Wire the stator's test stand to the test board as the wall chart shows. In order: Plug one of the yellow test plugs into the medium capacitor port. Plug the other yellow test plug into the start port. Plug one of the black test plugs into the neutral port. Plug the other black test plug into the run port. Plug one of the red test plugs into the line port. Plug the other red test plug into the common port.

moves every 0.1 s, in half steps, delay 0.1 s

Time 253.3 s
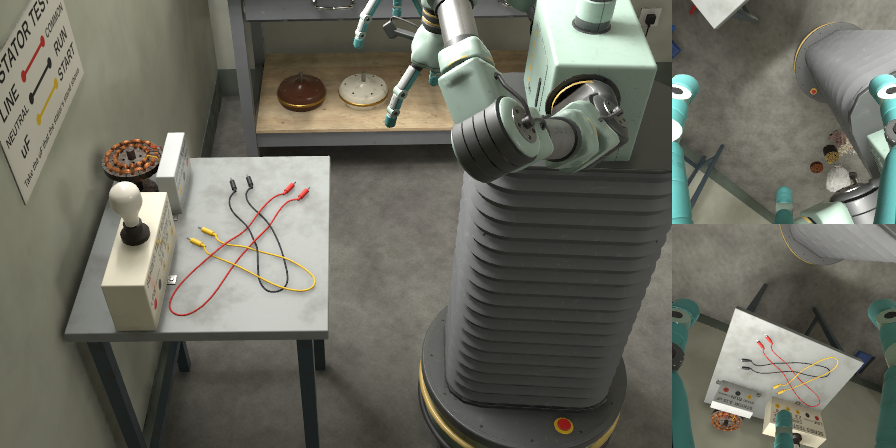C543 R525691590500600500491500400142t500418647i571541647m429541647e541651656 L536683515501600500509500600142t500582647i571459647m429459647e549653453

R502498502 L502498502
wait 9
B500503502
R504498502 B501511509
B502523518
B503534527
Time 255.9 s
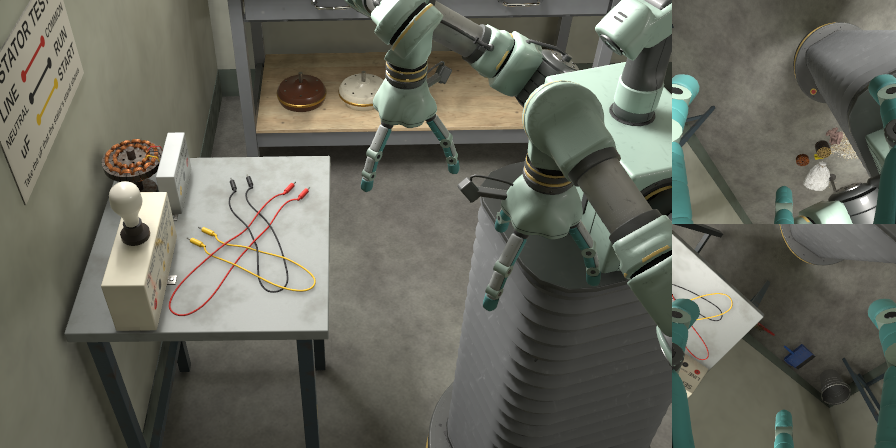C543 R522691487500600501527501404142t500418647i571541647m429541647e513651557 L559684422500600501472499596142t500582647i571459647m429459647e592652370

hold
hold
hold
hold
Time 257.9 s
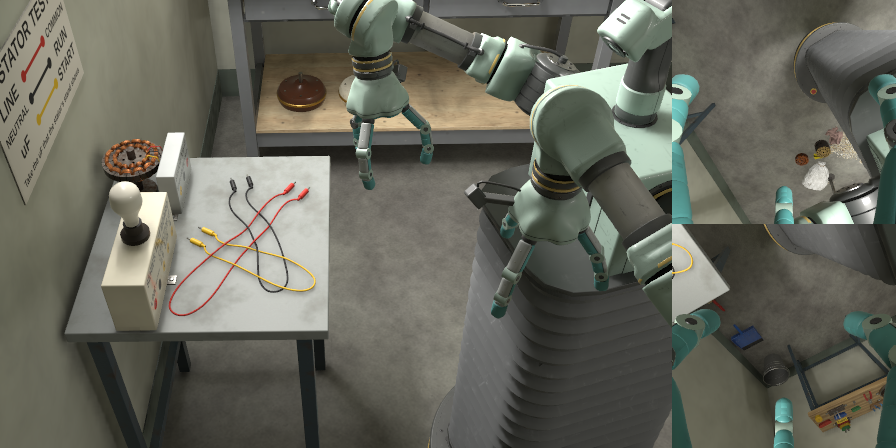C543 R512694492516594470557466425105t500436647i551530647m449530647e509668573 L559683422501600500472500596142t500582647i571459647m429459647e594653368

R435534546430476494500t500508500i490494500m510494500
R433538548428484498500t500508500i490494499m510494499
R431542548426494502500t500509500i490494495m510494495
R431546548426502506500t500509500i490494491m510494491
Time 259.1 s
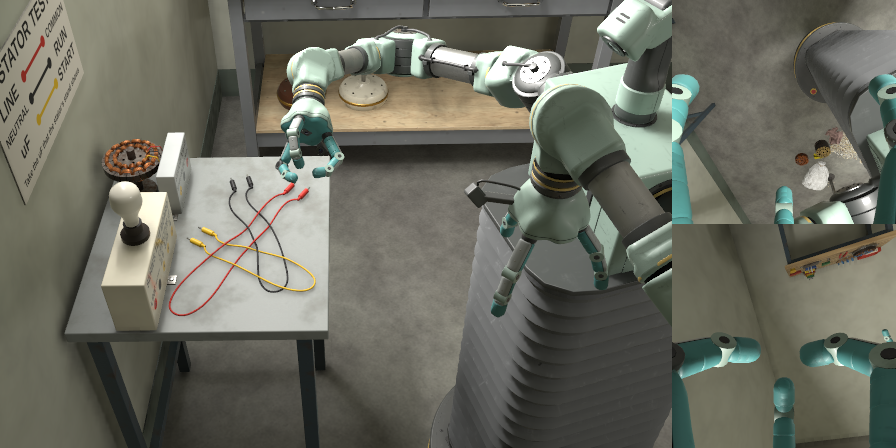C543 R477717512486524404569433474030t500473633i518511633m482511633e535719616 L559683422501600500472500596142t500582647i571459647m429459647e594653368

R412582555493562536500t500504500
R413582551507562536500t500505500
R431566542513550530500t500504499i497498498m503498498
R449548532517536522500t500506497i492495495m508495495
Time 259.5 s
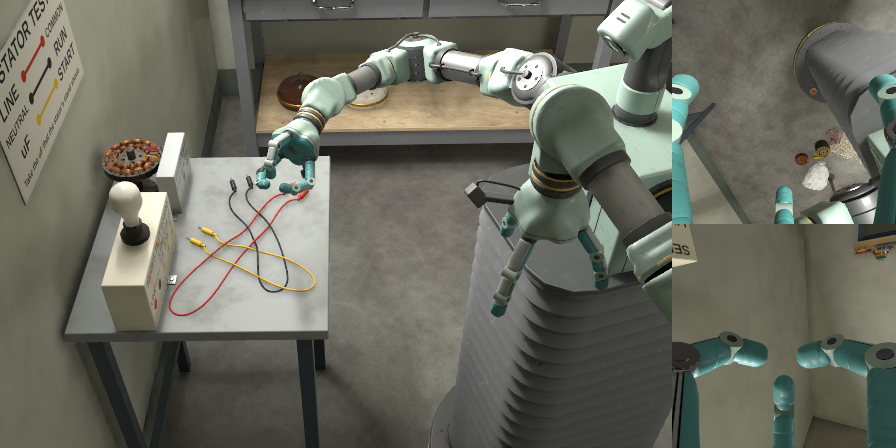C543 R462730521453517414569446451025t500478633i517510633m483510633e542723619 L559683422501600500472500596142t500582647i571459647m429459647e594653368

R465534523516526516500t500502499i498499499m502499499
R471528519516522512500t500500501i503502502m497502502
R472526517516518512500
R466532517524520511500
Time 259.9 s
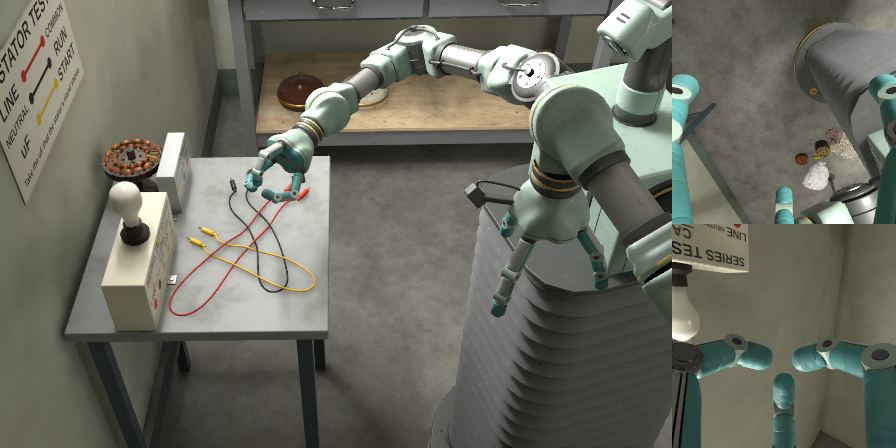C543 R456736524441520422566456438022t500480632i516509632m484509632e541719620 L559683422501600500472500596142t500582647i571459647m429459647e594653368

R453544525538526515500e495568470
R441558534553530516500
R435564540563532516500
R435562538568528512500
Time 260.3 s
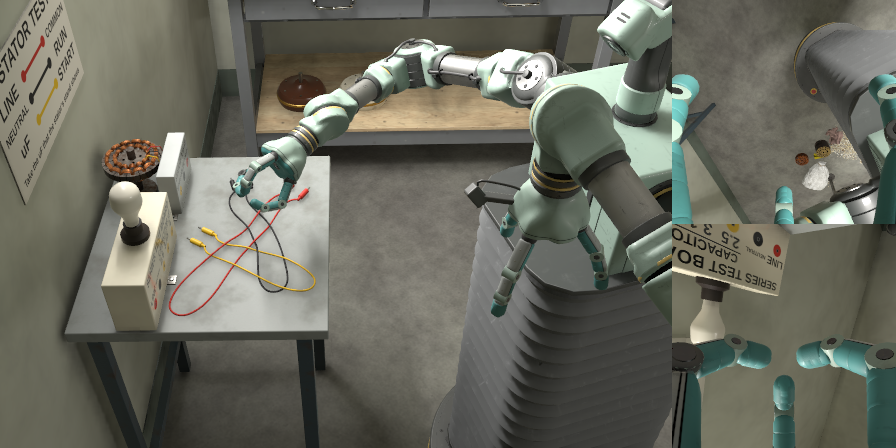C543 R448745529429532437559478423024t500480633i517510633m483510633e539728615 L559683422501600500472500596142t500582647i571459647m429459647e594653368

R441558532570522508500
R447554528572516504500
R451554525574512500500
R455552523576506494500e436480446
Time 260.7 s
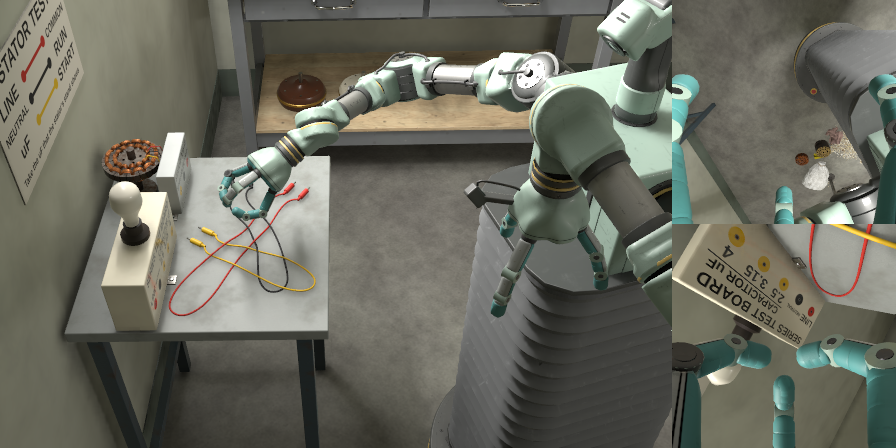C543 R438755534423550460551512415024t500480633i517510633m483510633e532729609 L559683422501600500472500596142t500582647i571459647m429459647e594653368

R461550519576502490500e432470442
R464546517574500486500e430462438
R468544515573498482500e428452432
R472542511571496478500e426444424
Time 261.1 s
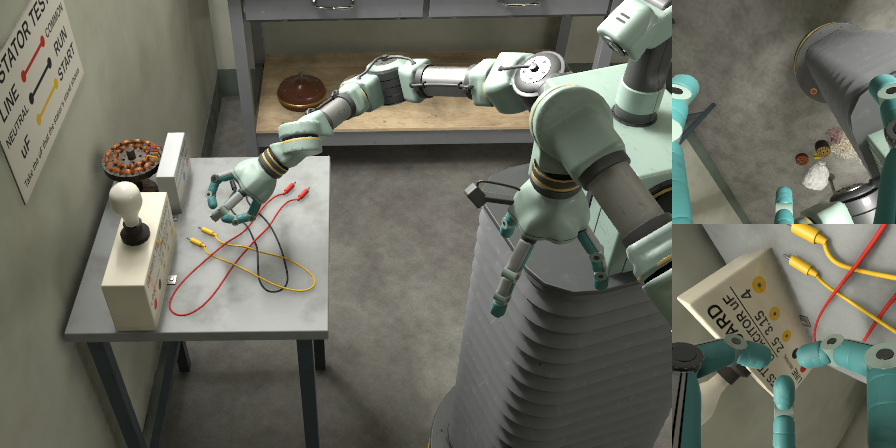C543 R432764538426566484553541426024t500480633i517510633m483510633e522724600 L559683422501600500472500596142t500582647i571459647m429459647e594653368

R474540511571494474500e427444416
R478538509569492470500e429444406
R480536507567492466500e433440396
R484530504559494466500e439442392
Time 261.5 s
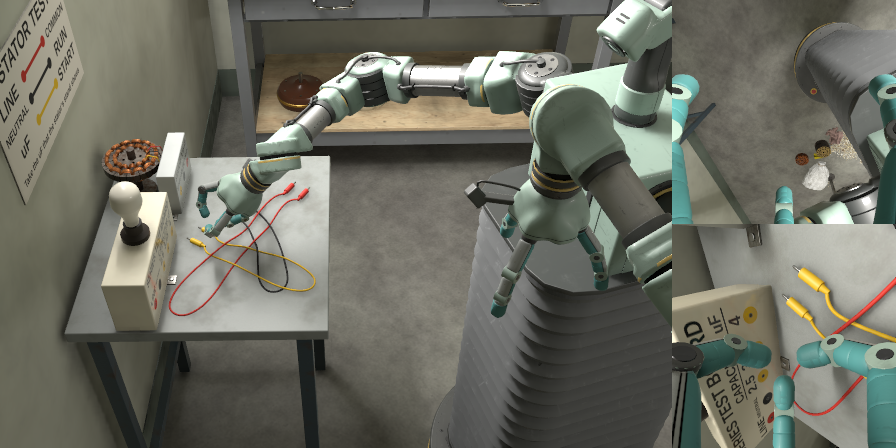C543 R428771540436577506561556444024t500480633i517510633m483510633e514718591 L559683422501600500472500596142t500582647i571459647m429459647e594653368

R490522504549496471500e449446399
R494514504535498477500e468462423
hold
hold
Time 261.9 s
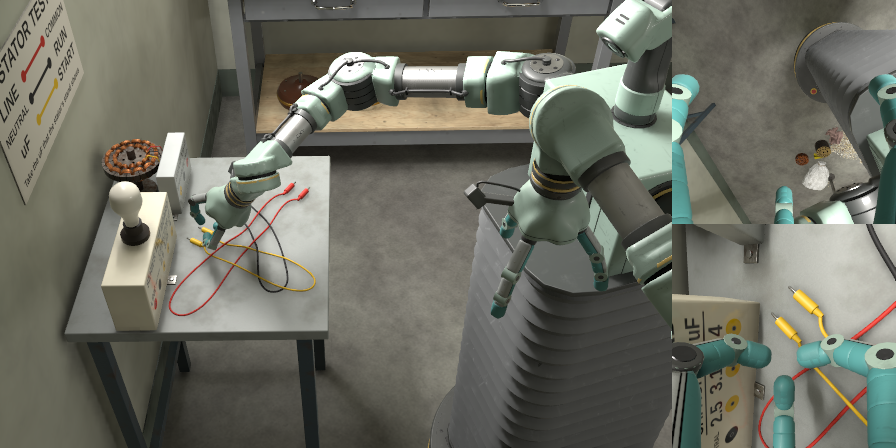C543 R427775541448582525571558461024t500480633i517510633m483510633e506709576 L559683422501600500472500596142t500582647i571459647m429459647e594653368

R502498502
hold
hold
hold
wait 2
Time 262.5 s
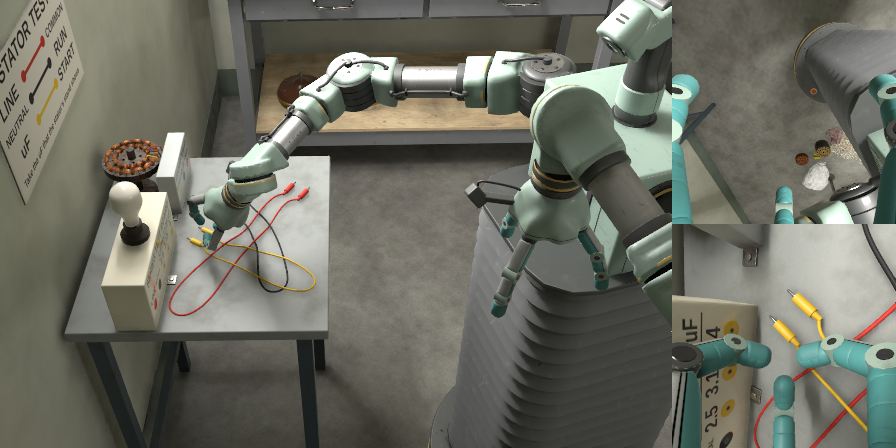C543 R427775541449582527572557462024t500480633i517510633m483510633e505708573 L559683422501600500472500596142t500582647i571459647m429459647e594653368

R504494500
hold
R504494502
hold
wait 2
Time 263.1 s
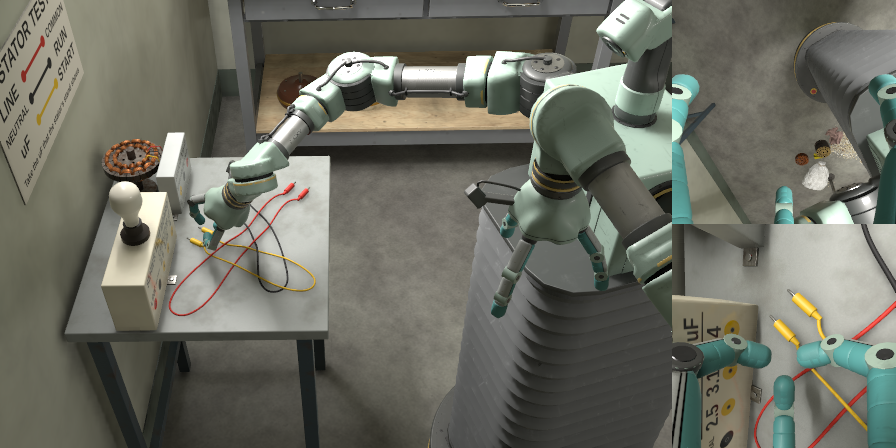C543 R427775541449582527572557462024t500480633i517510633m483510633e505708574 L559683422501600500472500596142t500582647i571459647m429459647e594653368

R496508502500502500500e498502486
R488522506500504500500e491506470
R476538509500506500500
R470548513500508500500
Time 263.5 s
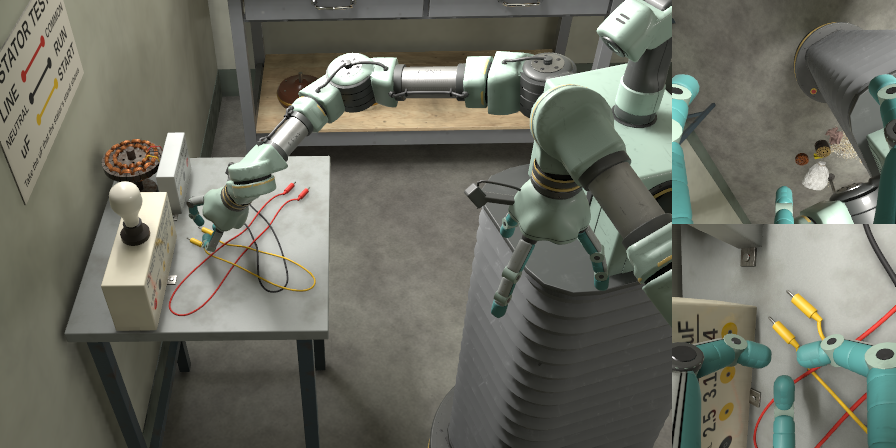C543 R425778542450582528572557461024t500480633i517510633m483510633e504708571 L560683422501600500472500596142t500582647i571459647m429459647e594653368

R472550511
R480542511
R488534508500502502500
R496526506
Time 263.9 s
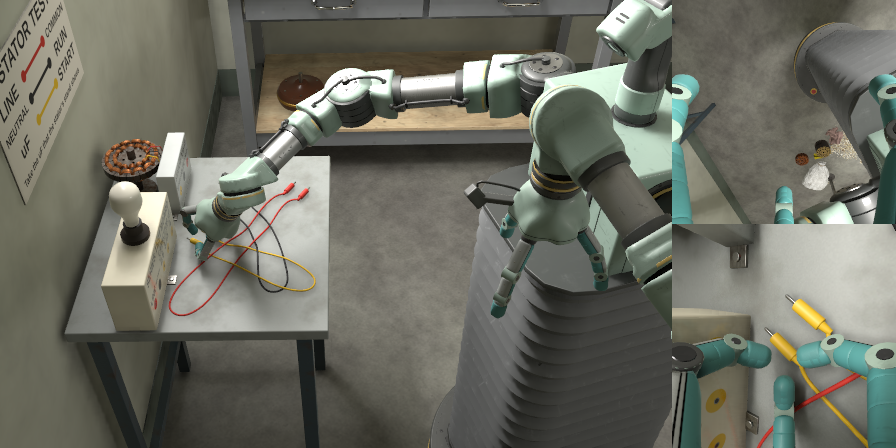C543 R421785543451582529571557459024t500480633i517510633m483510633e504713566 L559683422501600500472500596142t500582647i571459647m429459647e594653368

R498516504
R500508502t500505500i496498500m504498500
R500506502i495497500m505497500
R500508502t500505500
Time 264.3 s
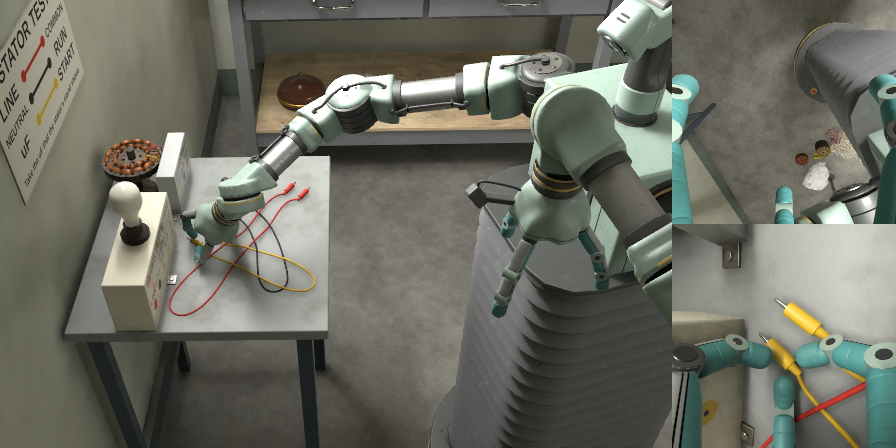C543 R420788544450582529570558458018t500484633i515508633m485509633e504715565 L560683422500600500472500596142t500582647i571459647m429459647e594653368

Rt500504500i495498500m505497500
Rt500504500i495498500m505497500
Rt500504500i495499500m505497500
Rt500499500i499501500m501500499
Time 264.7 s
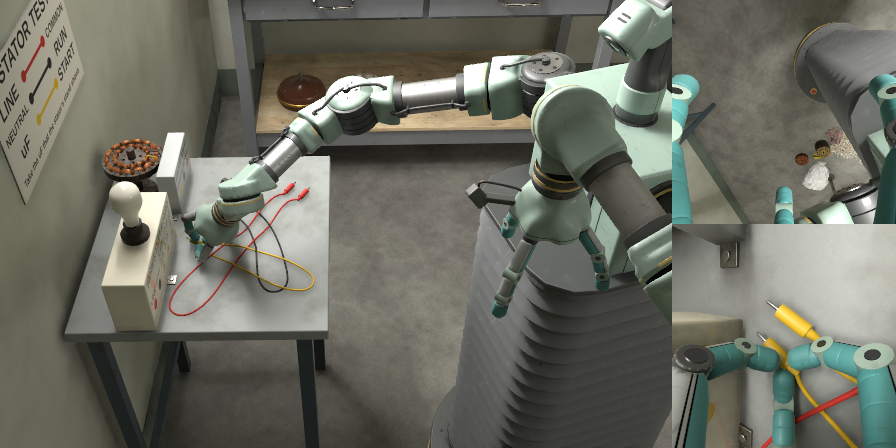C543 R420788544451582529570558458009t500488633i512505633m489506634e504715564 L560683422500600500472500596142t500582647i571459647m429459647e594653368

R502502502500500500500t500502498i495499497m504498496
Rt500504498i493498496m506497496
R502494502
R502486502m506497497
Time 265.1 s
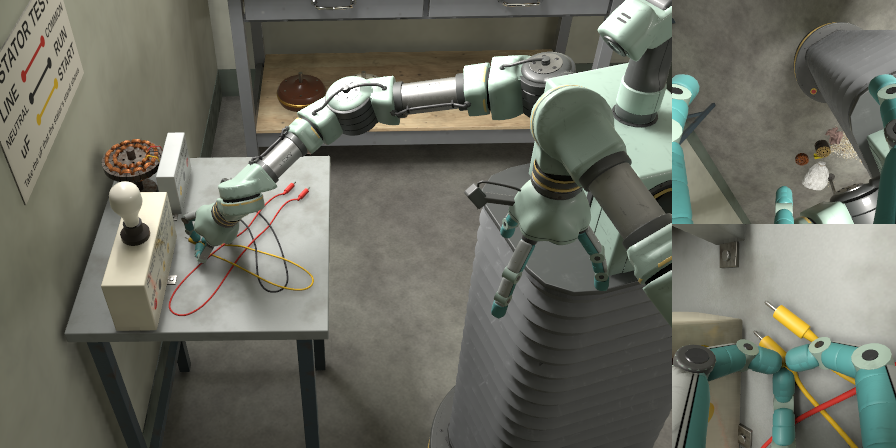C543 R420788544451582529571557459005t500490631i511504632m491505633e504715564 L560683422501600500472500596142t500582647i571459647m429459647e594653368

R502476502t500502499i493498496m506497495
R502464502t500502499m508496494
R502456500t500503499i492497495
R502454500
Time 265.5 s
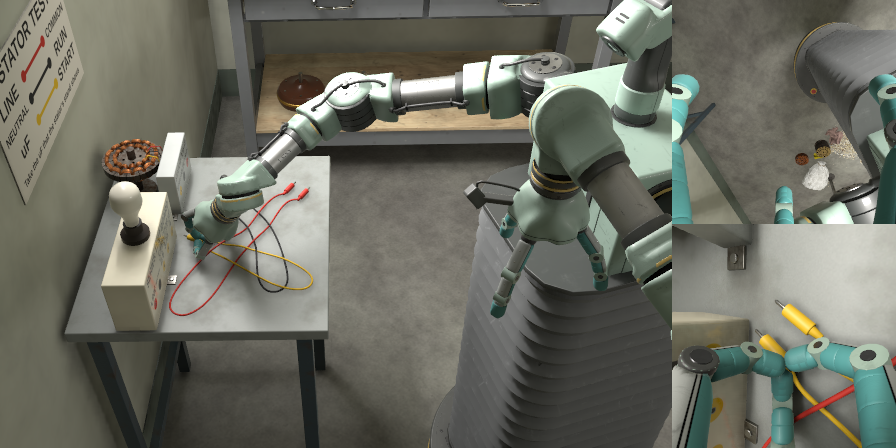C543 R420785544451582529571557458003t500493630i510504632m491503632e504714565 L559683422501600500472500596142t500582647i571459647m429459647e594653368

R502464500i492497495m508497495
hold
hold
Rm509497494
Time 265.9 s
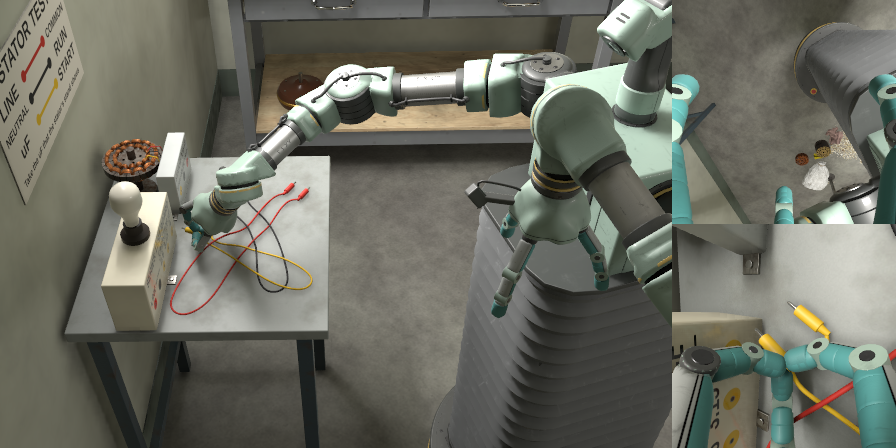C543 R420780544451582529571557458002t500493630i510504633m491503633e504710567 L559683422501600500472500596142t500582647i571459647m429459647e594653368

hold
hold
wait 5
Re496494488
Re494484486
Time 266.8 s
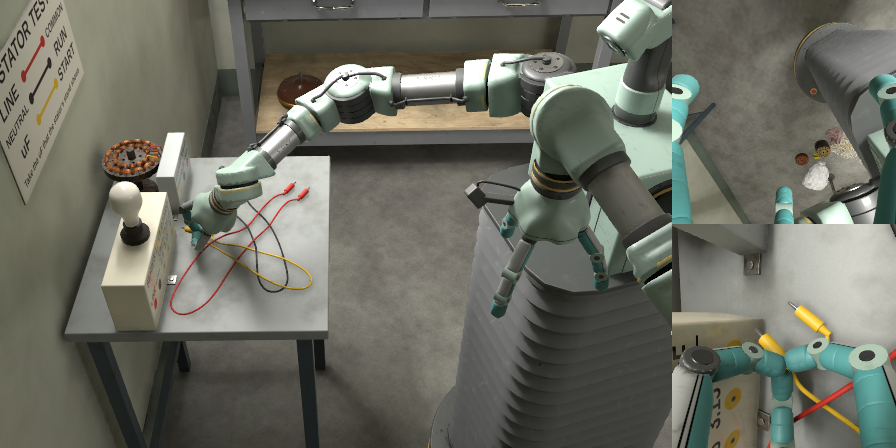C543 R420780544451582529570557458002t500493630i510504633m491503633e504710567 L559683422501600500472500596142t500582647i571459647m429459647e594653368

R504496500e494478486
Re494474484
Re496472484
R506492502494492496500
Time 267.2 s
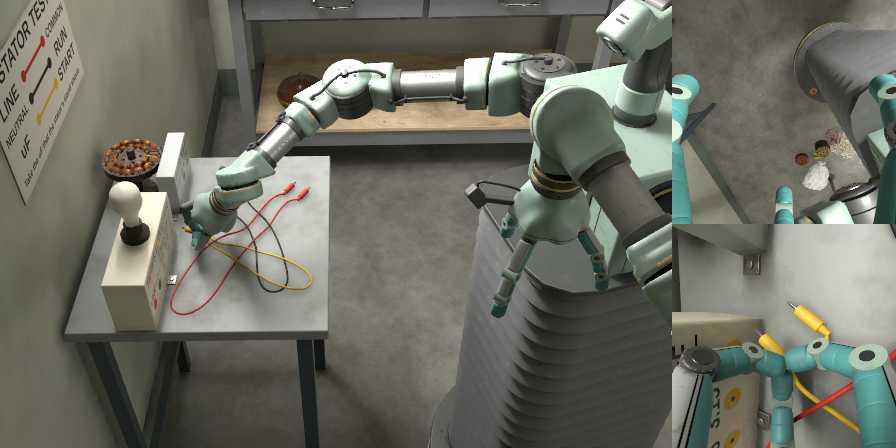C543 R420780544450582529570558458002t500493630i510504633m491503633e503706566 L559683422501600500472500596142t500582647i571459647m429459647e594653368

R510486502488480490500
R514478504478466487500
R520474503470456485500
R522470503462450489500
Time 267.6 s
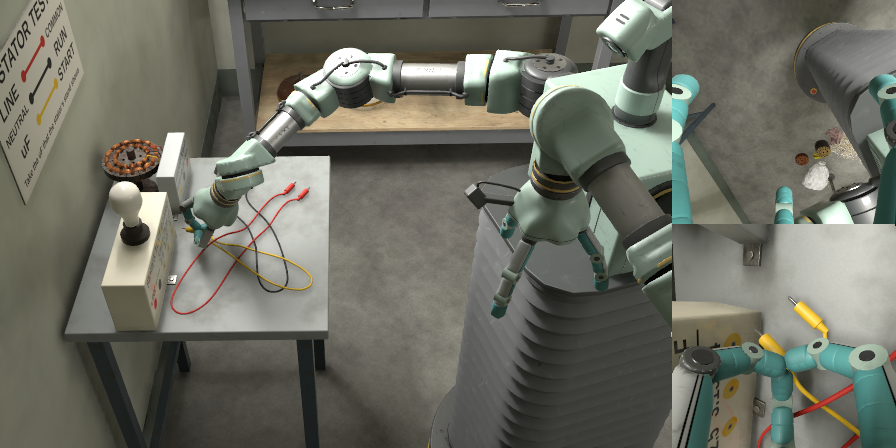C543 R422778543453587515579549464002t500493630i510504633m491503633e504702573 L559683422501600500472500596142t500582647i571459647m429459647e594653368

R524468501458448493500
R524470499452450501500
R526472497450454508500
R526472495446460516500
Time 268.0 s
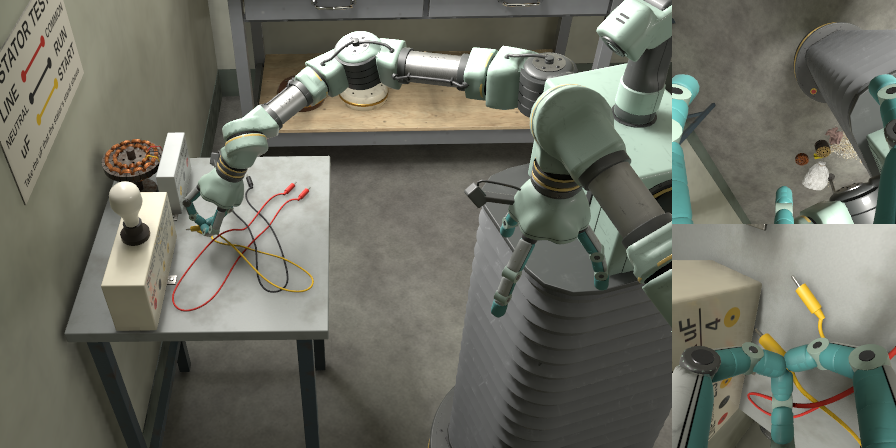C543 R425775542455588485588541475002t500493630i510504633m491503633e509703585 L560683422501600500472500596142t500582647i571459647m429459647e594653368

R526474493447464522500
R526476493445472530500
R526480491445480536500
R526484489447492544500
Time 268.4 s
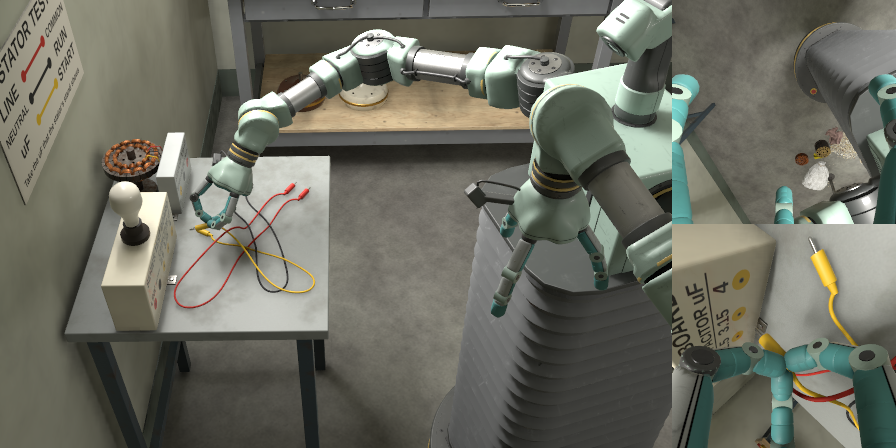C543 R429771540450570449586546479002t500493630i510504633m491503633e519712601 L559683422501600500472500596142t500582647i571459647m429459647e594653368

R524486487451502545500
R518490489467510539500
R512492492481514529500e523518517
R511490480487510520500e498484504
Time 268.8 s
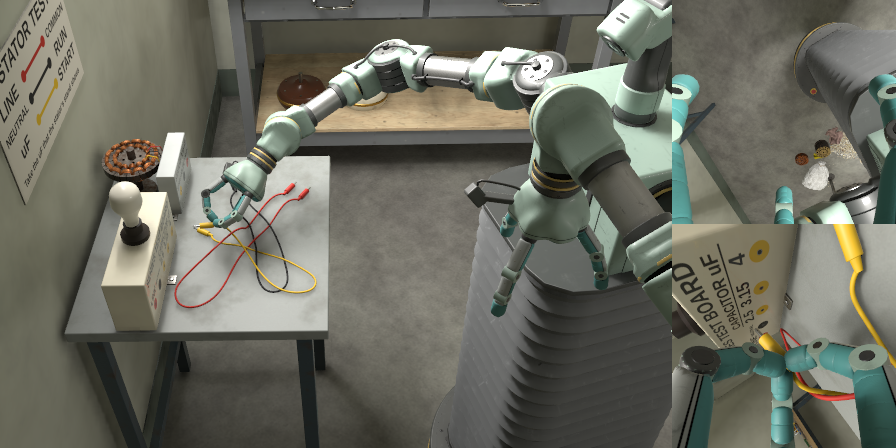C543 R431769538436547439575558466002t500493630i510504633m491503633e527721608 L559683422501600500472500596142t500582647i571459647m429459647e594653368

R511492476490508516500
R510498484496512514500e476448491
R506500494500516512500e474454487
R504502498502518512500
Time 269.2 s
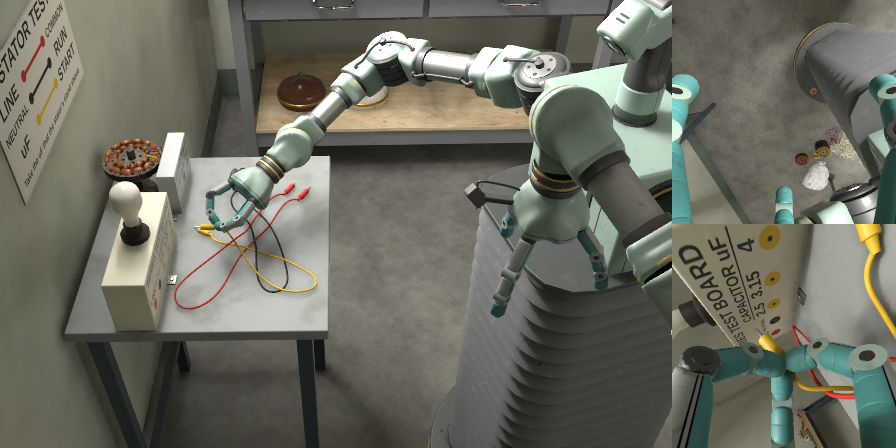C543 R432769535429539441567562460002t500493630i510504633m491503633e525714607 L559683422501600500472500596142t500582647i571459647m429459647e594653368

R502502494508518508500
R500504490518520505500
R498504486528522503500
R492508486542522499500e438424426
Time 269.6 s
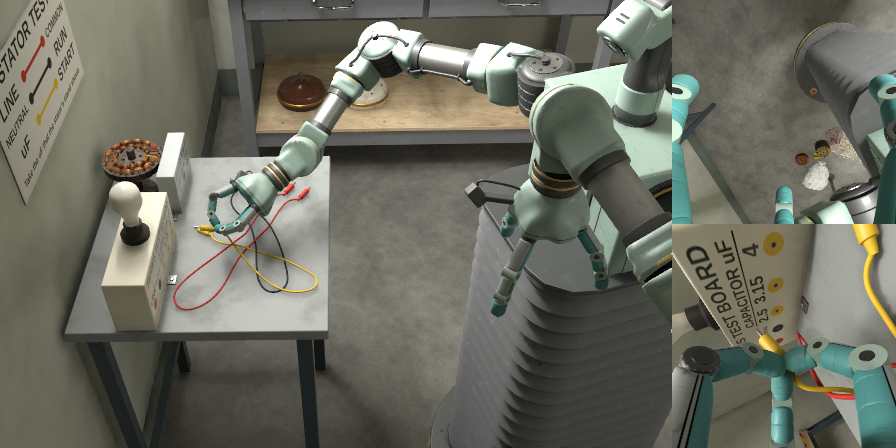C543 R432770534422539451561568458002t500493630i510504633m491503633e520706603 L559683422501600500472500596142t500582647i571459647m429459647e594653368

R488512488554522492500e437422414 Le496500500
R482514491562518486500e437420398 Le496502500
R480516493565514480500e438424384
R476516495565510476500e444424372
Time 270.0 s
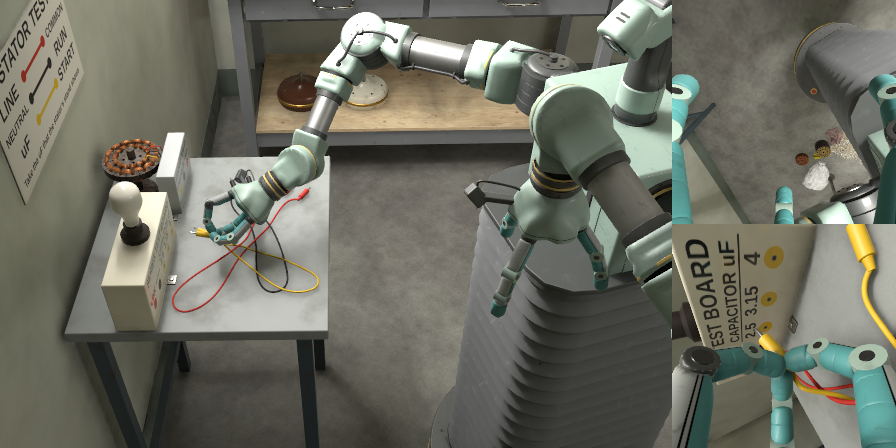C543 R429773533421555473561575474002t500493630i510504633m491503633e511694589 L559683422501600500472500596142t500582647i571459647m429459647e594653368

R472512495563508472500e450432361
R474510495555508472500e460452371
R478506495543508475500e471474393
R488504496529506481500e482490427
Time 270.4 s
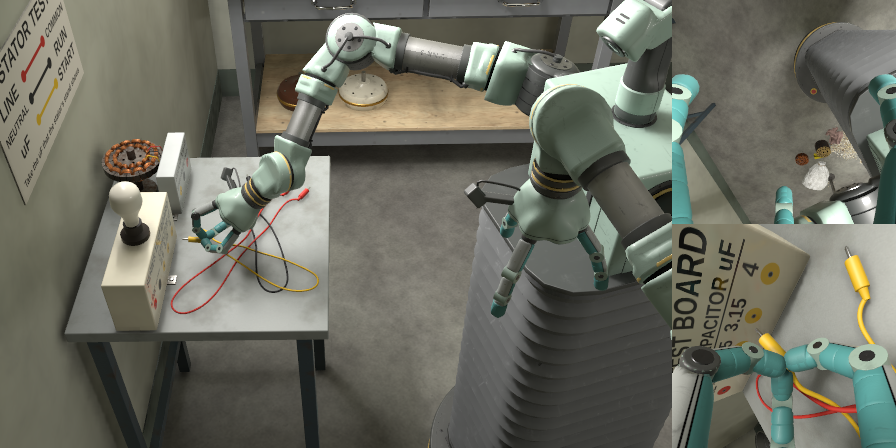C543 R424776533429570496570571495002t500493630i510504633m491503633e504685571 L559683422501600500472500596142t500582647i571459647m429459647e594653368

hold
R500500500
hold
hold
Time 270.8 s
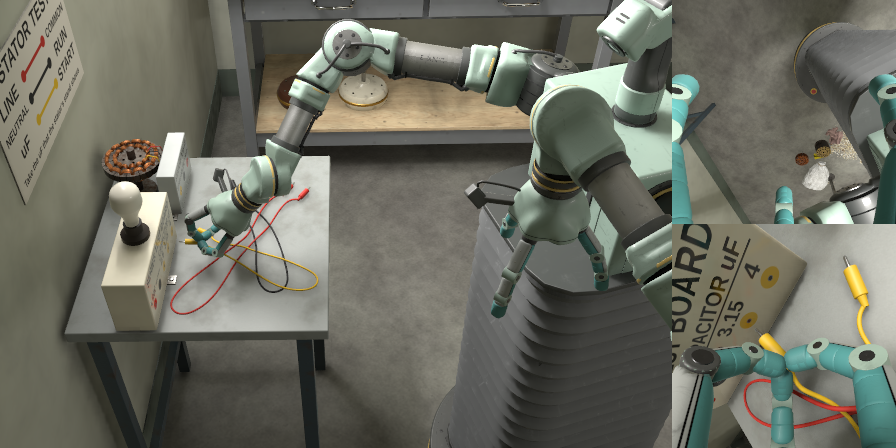C543 R423776533432574502574568498002t500493630i510504633m491503633e503685566 L560683422501600500472500596142t500582647i571459647m429459647e594653368

hold
R494500498
R486502496500498502500e498518492
R480504497e496528492
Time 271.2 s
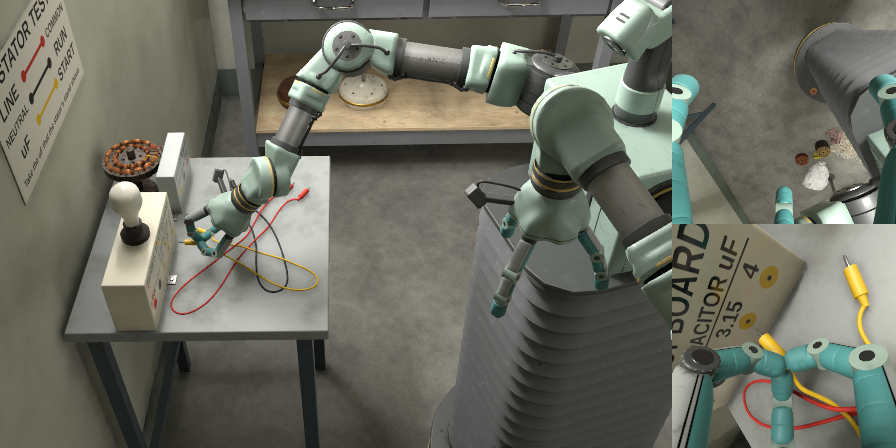C543 R422776532432574502574568498002t500493630i510504633m491503633e503686566 L560683422501600500472500596142t500582647i571459647m429459647e594653368

R478504497e496534494
R482506497e496532492
R486506496e498526492
R488506494e496530490
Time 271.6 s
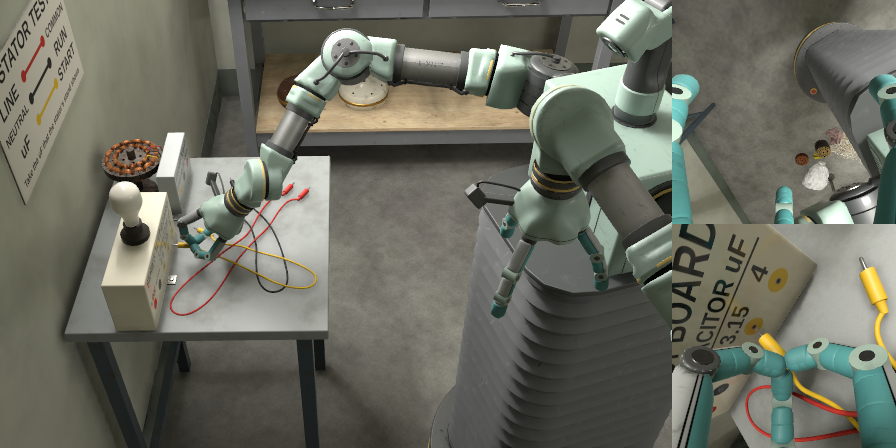C543 R419778532432573501573568499002t500493630i510504633m491503633e502690565 L559683422501600500472500596142t500582647i571459647m429459647e594653368

R490506494e498526492
R490504496e498528494
R492500498500500502500e500526502
R494498502500500510500e500530512
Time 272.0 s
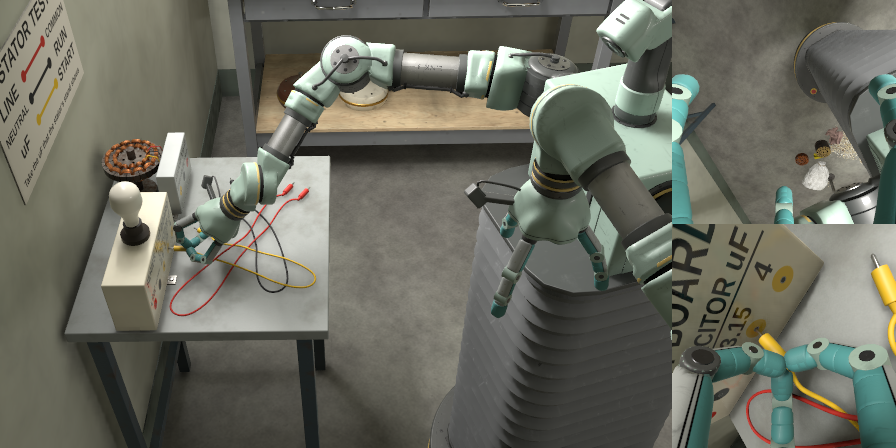C543 R417779531432573501573568499002t500493630i510504633m491503633e502693565 L559683422501600500472500596142t500582647i571459647m429459647e594653368

R494494502501500518500e507542524
R492494504501500524500
R490490506499500528500t500502499e509556532
R492490504499500522500e507544522
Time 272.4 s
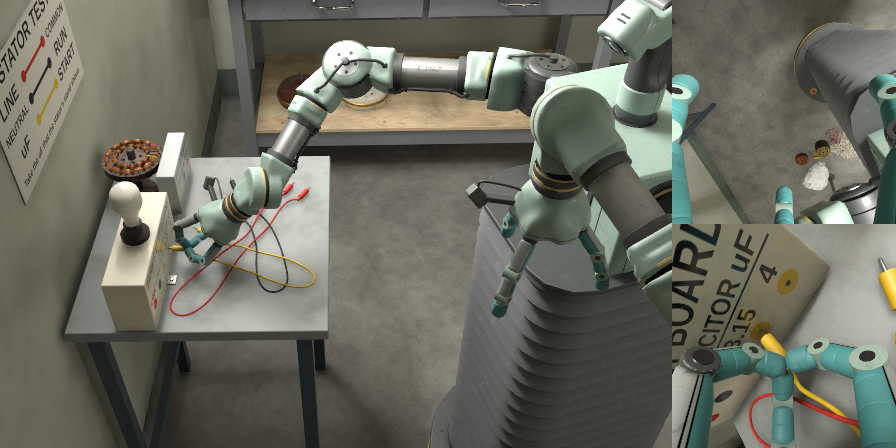C543 R416779531425566501566575499002t500493630i510504633m491504633e503699570 L560683422500600500472500596142t500582647i571459647m429459647e594653368

R494492504i491496494
hold
Rm509496494
hold
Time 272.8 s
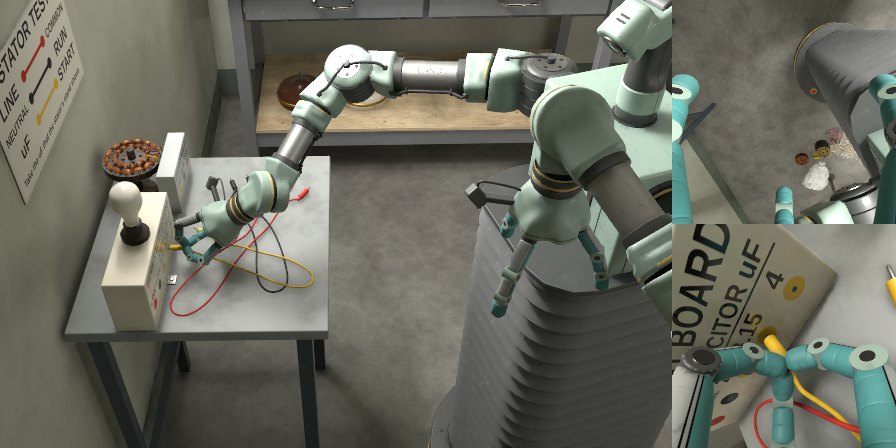C543 R415778531421562501562579499002t500494630i510504633m491504633e504702572 L560683422501600500472500596142t500582647i571459647m429459647e594653368

hold
R492498502500500516500
R488500502501500530500
R480498503501500530500
R474496503
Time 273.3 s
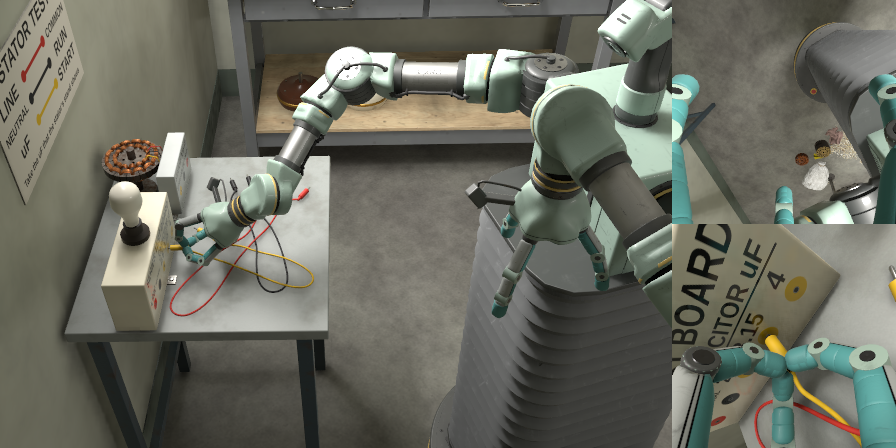C543 R415778531417556501556583499002t500494630i510504633m491504633e505707573 L560683422500600500472500596142t500582647i571459647m429459647e594653368

R468494501
R466494501t500499501i494497497m507497497
R472492501
R472490505
